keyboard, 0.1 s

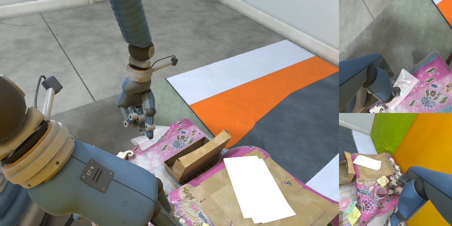R -54 491 214, 0 100 0, 97 0 -23, 154, tips 26 -17 196, 37 167 198, 7 168 200, -22 168 194. L -45 733 661, 27 71 -66, 52 -68 -52, 0, tips 27 -58 195, 30 -91 197, 11 -72 101, -19 -69 90. Camera 741, 4 69 73, 100 -5 0

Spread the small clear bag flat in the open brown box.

-
